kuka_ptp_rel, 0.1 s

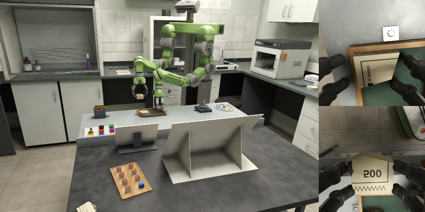R joints -20 -2 79 33 125 141 -8, 520 -42 99, 0 0 -100, -89 46 0, 55, tips 18 -37 146, 18 34 146, -18 34 147, -18 -31 146. L joints -13 -20 67 64 123 143 12, 462 116 31, 1 1 -100, 56 83 1, 75, tips 19 49 147, 18 -43 146, -18 -40 146, -18 34 146. Torso joints 718. Base. Camera 1467 1231 637, -63 -69 -37, -75 67 2

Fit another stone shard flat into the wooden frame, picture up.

R: GRIP(39.9)
L: GRIP(105.8)
L: SET_thumb({thumb_x -1.0, thumb_y 6.0, thumb_z 0.1})
L: SET_index({index_x 0.0, index_y -4.1, index_z 0.3})
L: SET_middle({middle_x 0.0, middle_y -5.4, middle_z -0.3})
L: SET_ring({ring_x 0.0, ring_y 2.8, ring_z -0.3})
